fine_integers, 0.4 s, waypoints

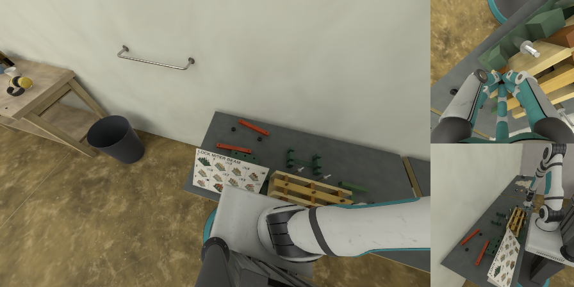R 224 -372 182, 1 0 -100, 100 -2 1, 11, tips 0 -14 147, 12 -3 146, 7 11 146, -8 11 146, -15 -4 147. Base. Camera 3 206 950, 48 14 -86, 29 -96 0
22366,-37169,18190,22375,21914,60,1105,0,-1446,14653,1231,-337,14634,716,1078,14601,-752,1080,14611,-1543,-422,14716,0,0,0

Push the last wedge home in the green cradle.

22320,-36945,16821,22432,21996,14,2928,0,-1427,14644,2386,-860,15063,1572,2121,15191,-1597,2080,15162,-1839,-618,14913,-6,-10,0
